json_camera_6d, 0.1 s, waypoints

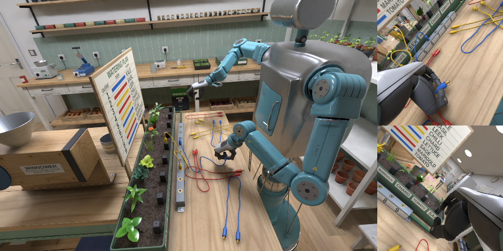R 29 -166 1140, -30 81 51, -95 -23 -19, 12, tips 17 28 106, 18 66 108, 6 44 74. L 180 167 866, 26 80 54, 92 -4 -39, 0, tips 17 -35 105, 19 -57 108, 6 -44 63. Base. Camera 652, -7 -84 -54
{"right": {"position": [0.029, -0.166, 1.140], "rotation": [0.036, 0.540, -0.841, -0.954, -0.232, -0.190], "gripper": 0.012, "thumb": [0.017, 0.028, 0.106], "index": [0.018, 0.066, 0.108], "middle": [0.006, 0.044, 0.074]}, "left": {"position": [0.180, 0.167, 0.866], "rotation": [0.290, -0.597, 0.748, 0.921, -0.039, -0.388], "gripper": 0.000, "thumb": [0.017, -0.035, 0.105], "index": [0.019, -0.057, 0.108], "middle": [0.006, -0.044, 0.063]}, "base": [0.000, 0.000, 0.000]}

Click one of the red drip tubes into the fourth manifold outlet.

{"right": {"position": [0.030, -0.167, 1.141], "rotation": [0.034, 0.535, -0.844, -0.957, -0.226, -0.182], "gripper": 0.012, "thumb": [0.017, 0.027, 0.107], "index": [0.018, 0.066, 0.108], "middle": [0.006, 0.044, 0.074]}, "left": {"position": [0.191, 0.166, 0.913], "rotation": [0.203, -0.557, 0.805, 0.974, 0.029, -0.225], "gripper": 0.000, "thumb": [0.020, -0.052, 0.096], "index": [0.022, -0.040, 0.096], "middle": [0.006, -0.044, 0.063]}, "base": [0.000, 0.000, 0.000]}
